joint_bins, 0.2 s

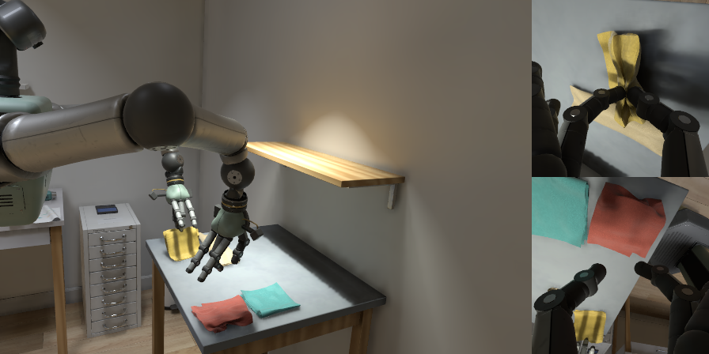R joints 114 46 -117 106 -70 18 -56, 523 -229 148, -1 14 -99, -90 -43 -5, 31, tips 0 -25 145, 23 103 129, 0 23 146, -23 98 133. L joints 98 58 -111 111 -52 13 60, 500 190 86, 4 -46 -89, -8 89 -46, 0, tips 0 16 144, 23 -86 142, 0 -1 145, -23 -78 145. Torso joints 704. Base. Camera 227 -1034 560, 42 88 -22, 91 -41 7

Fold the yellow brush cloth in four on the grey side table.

128 128 128 128 128 128 128 61 128 128 128 128 128 128 128 128 128 128 128 128 139 113 130 130 107 122 143 0 128 128 128 128 128 128 128 128 128 128 128 128 128 128 128 128
